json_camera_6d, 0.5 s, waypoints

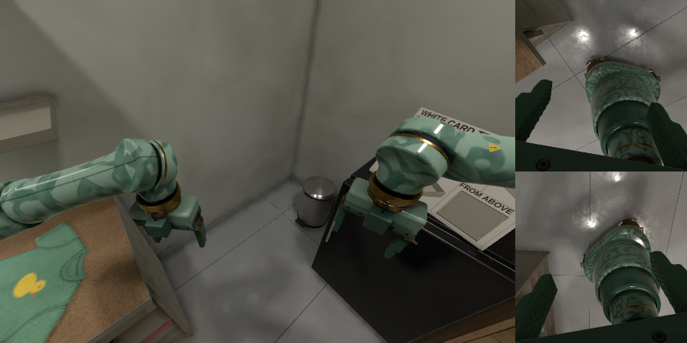R 212 133 403, 0 76 65, 81 38 -44, 90. L -172 148 441, -1 76 65, 99 7 -7, 91. Base. Head 6 40. Camera 623, 0 -76 -65
{"right": {"position": [0.212, 0.133, 0.403], "rotation": [0.584, -0.521, 0.622, 0.812, 0.380, -0.444], "gripper": 0.090}, "left": {"position": [-0.172, 0.148, 0.441], "rotation": [0.101, -0.650, 0.753, 0.995, 0.072, -0.070], "gripper": 0.091}, "base": [0.000, 0.000, 0.000], "head": [0.098, 0.701]}

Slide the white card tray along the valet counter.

{"right": {"position": [0.210, 0.133, 0.403], "rotation": [0.584, -0.523, 0.621, 0.812, 0.378, -0.445], "gripper": 0.090}, "left": {"position": [-0.174, 0.148, 0.441], "rotation": [0.100, -0.651, 0.752, 0.995, 0.070, -0.072], "gripper": 0.091}, "base": [-0.027, 0.053, 0.102], "head": [0.098, 0.701]}
